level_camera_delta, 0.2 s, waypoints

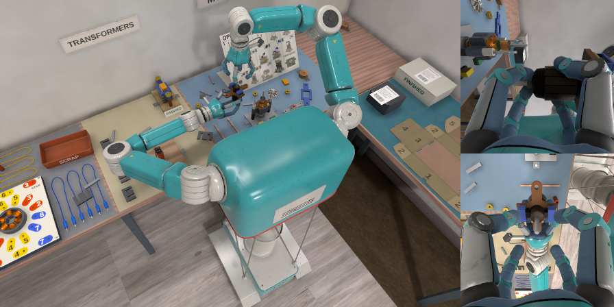R 36 802 860, -1 100 -1, -24 -1 -97, 55, tips 0 -34 123, 35 0 123, 0 34 123, -34 0 123. L 34 940 858, 85 1 52, -36 -71 60, 36, tips 0 34 122, 14 0 122, 0 -14 122, -33 0 121. Base. Camera 1128, 1 84 54, 100 -1 0

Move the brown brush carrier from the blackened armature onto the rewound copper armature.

R500501500500500499499t500500500i500500500m500500500r500500500 L500499500500500500485t500485495i472492480m503521488r525491490 B500500500
